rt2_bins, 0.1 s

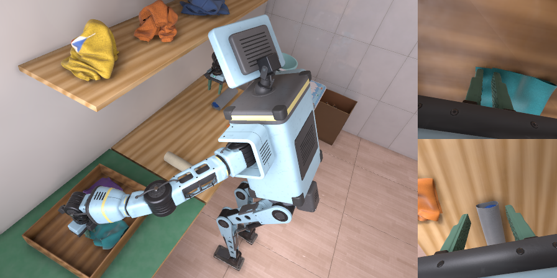R 491 -328 163, 0 0 -100, 100 1 0, 59. L 471 678 20, -2 -3 -100, 3 -100 3, 16. Base. Camera -138 975 1149, 31 -65 -69, -85 -51 10

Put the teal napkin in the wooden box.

0 128 128 128 128 128 128 118 128 127 127 129 128 128 205 128 128 128
